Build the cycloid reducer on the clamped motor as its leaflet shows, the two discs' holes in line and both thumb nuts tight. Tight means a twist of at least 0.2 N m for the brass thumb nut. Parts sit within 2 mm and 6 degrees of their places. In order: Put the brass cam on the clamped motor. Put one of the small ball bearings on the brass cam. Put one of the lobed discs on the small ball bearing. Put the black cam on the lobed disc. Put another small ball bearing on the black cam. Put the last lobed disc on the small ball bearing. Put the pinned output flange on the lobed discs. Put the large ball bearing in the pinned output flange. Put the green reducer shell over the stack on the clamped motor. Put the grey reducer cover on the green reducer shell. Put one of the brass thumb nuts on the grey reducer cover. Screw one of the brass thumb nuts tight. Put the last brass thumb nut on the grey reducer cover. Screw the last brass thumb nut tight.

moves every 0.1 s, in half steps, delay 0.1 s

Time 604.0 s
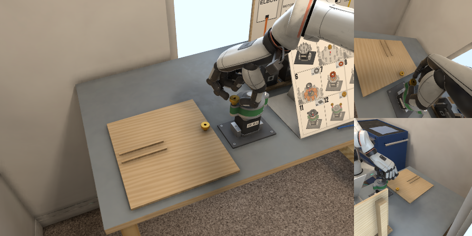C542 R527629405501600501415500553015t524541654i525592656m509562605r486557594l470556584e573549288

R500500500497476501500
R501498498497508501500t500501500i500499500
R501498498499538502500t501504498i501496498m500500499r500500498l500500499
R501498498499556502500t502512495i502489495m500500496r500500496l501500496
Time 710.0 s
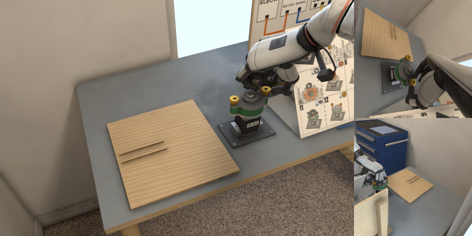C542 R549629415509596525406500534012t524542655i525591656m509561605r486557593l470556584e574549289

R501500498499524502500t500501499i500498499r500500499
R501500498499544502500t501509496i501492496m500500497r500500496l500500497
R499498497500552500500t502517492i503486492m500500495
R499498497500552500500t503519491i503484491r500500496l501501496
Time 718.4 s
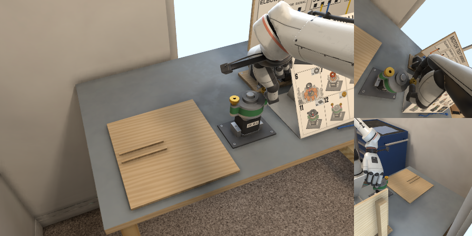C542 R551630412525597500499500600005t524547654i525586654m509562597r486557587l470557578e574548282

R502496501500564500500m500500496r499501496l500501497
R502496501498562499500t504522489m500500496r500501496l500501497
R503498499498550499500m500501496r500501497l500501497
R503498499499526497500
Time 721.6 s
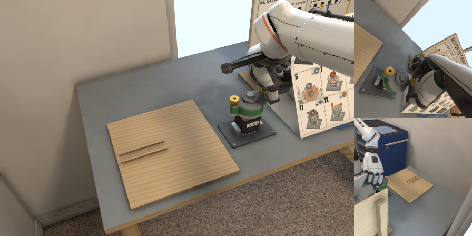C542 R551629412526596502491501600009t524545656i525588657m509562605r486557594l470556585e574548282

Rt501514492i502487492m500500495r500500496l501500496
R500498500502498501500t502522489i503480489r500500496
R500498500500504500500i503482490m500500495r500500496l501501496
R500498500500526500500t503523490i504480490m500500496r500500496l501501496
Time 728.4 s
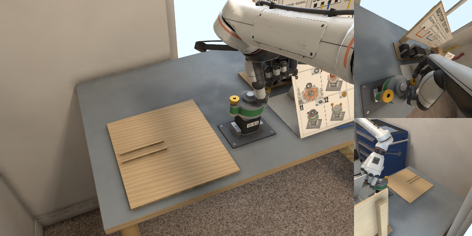C542 R551629411522597487550500586014t520541654i527591655m509563594r486558582l469558574e568549296

Rt502500500m499499508l501499507
Rr500500503l501499506
Rm500500503r500500503l501499504
Rr500500503l501500502
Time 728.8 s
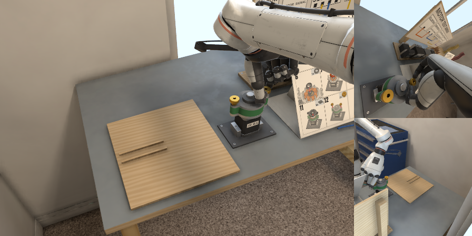C542 R551629411522597487550500586014t524541655i525592656m508561604r486557589l469556583e568549296

Rr500500503
R501498498500488500500r500500503
R500498500500456500500
R500498500500432500500
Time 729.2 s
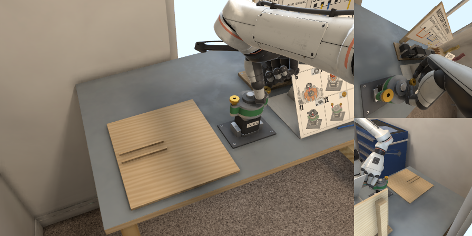C542 R551629411523597488547500588015t524541655i525592656m509562605r486557593l470556585e568549295

R500498500500424500500
R500498500502432501500t501504500i500497500
R503496499504458502500t501509500i501491500
R503496499t501501500i500499500
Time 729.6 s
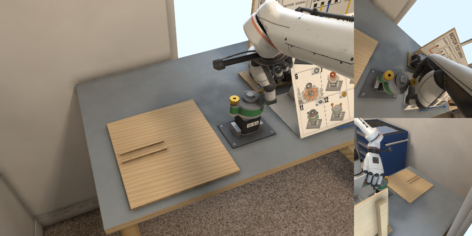C542 R551630413527596499497501600013t524542655i525591657m509562605r486557594l470556585e574548284

R502498501501498503500t500505497i500496497m500500498r500500498l500500498
Rt501513493i502488493m500500496r500500496l500500496
R500498500502498501500t502522489i504481489m500500495r500500496l501500496
R500496500502504501500m500500495r500500496l501501496
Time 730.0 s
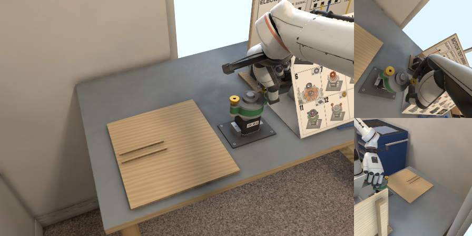C542 R551630413526597502491501600008t525545654i525587655m509562603r486557592l470556583e574548282

R500496500500524500500t502523490i503481490m500500496r500500496l501501496
R500496500499544502500i503481491m500500496r500501496
R502496501500554500500t503522490m500500496r500501496l500501497
R503496499500556500500t505522490m500500496r500501496l500501497
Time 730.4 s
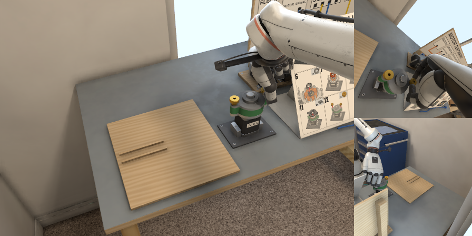C542 R551630412525597498507500600007t523546654i525586655m509562597r486557586l470557578e573548284

R503496499498558499500m500500496r499501496l500501497
R501496498498552499500i501482491m500500496r499501497l500501497
R500498500499530497500
R500498500499510497500t507522489m500502498r500502498l500501498
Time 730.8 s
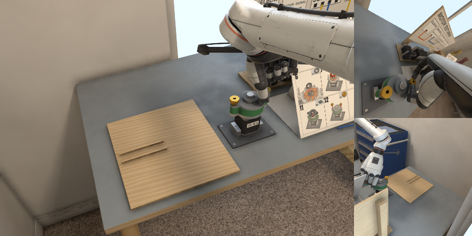C542 R551629412522597488549500587005t521546654i528584654m509562591r486558581l469558573e568549295

hold
hold
Rt506516493i501488495
Rt502505498i500496499
Rt500499500i500501500m500499500r500499500
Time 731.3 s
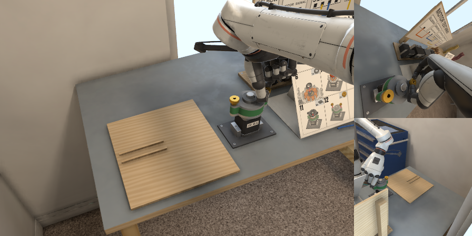C542 R551629412523597487550499587007t520546655i527585655m509564590r486560580l469559572e568550296

Rt500499500
Rt500499499i500502499
Rt501498500i500502500
Rt501497499i500503500
hold
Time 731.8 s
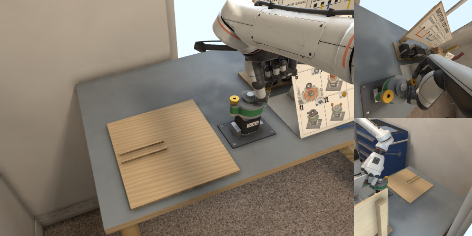C542 R551629412523597487550500586011t520543655i527588654m509563590r486559580l469559572e568550296

Rt501499500i499502501m500499505r500499503l501498503
Rt502500500i498502501m500499508r500499509l501497508
Rt503500500i498502501m500498510r500499508l500499506
Rm500500509r500499504l500499503
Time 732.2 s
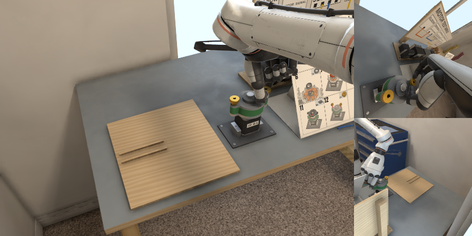C542 R551629412523597487551500586013t523541654i525591656m509561598r486558588l469557579e568550296

Rm500500507r500500503l500500502
Ri500501501m500500503r500500503
Rm500501502r500500503l500501504
Rr500500503l501500502
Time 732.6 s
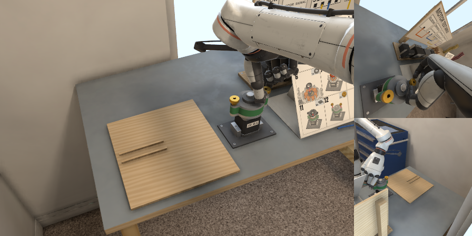C542 R551629412523597487551500586014t524541654i525592656m509561604r486557591l469557580e568550296

Rr500500503l501500502
R501496498t500498501i499502500m500500501l501499501
R501488498l500499502
R501476498
R500462500503498503500
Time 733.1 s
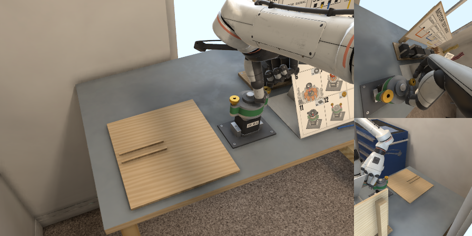C542 R551628411523597487551500586017t524540655i524594657m509562605r486557594l470556584e568550296

R498446499508498506500t500497500i500502500
R494428499518498508500t499492501i499508501l501500500
R488416502529496514500t496488510i498509508
R481418503542492520500t497490510i498508508
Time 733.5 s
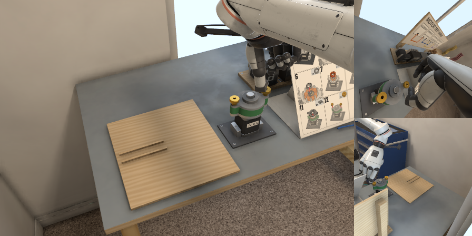C542 R549615412518598497549494587025t523534656i523599658m509562605r486557594l470556584e572549287

R478424506554490525500i498506507
R475444507559490525500
R475460507559490525500
R476476505551492522500
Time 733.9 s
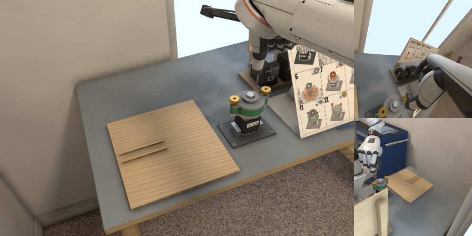C542 R544601416502595531547471584037t520526665i521607667m509562605r486557594l470556584e579549273

R479484504546492520500t501499500
R481492505541492515500
R482496506538494514500
R484498506534494512500
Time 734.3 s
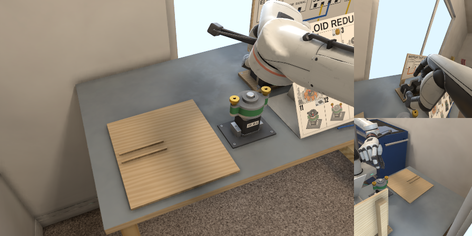C542 R538596419486575564548448571038t522525665i521608667m509562605r486557594l470556584e585552263

R486500507530494511500
R489502504524496510500
R492504503517498507500
R495502502509498504500
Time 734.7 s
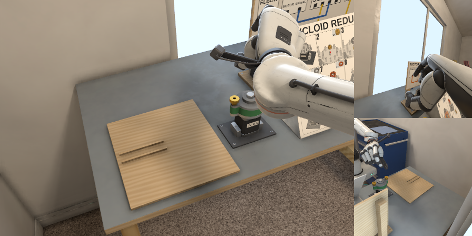C542 R536594421479561576549439562038t522525665i521608667m509562605r486557594l470556584e585552263

hold
hold
hold
hold
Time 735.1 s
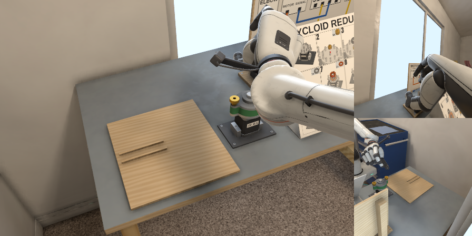C542 R535594421478557579550437560038t522525665i521608667m509562605r486557594l470556584e585551263

hold
R502500501
hold
hold
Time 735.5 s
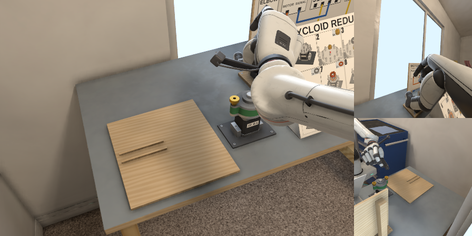C542 R535595421478557579550437560038t522525665i521608667m509562605r486557594l470556584e585551263

R500500500
hold
hold
hold
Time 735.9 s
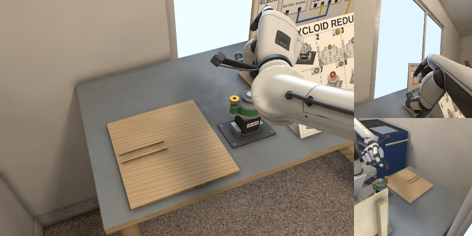C542 R535595421478558579550437560038t522525665i521608667m509562605r486557594l470556584e584551263

done
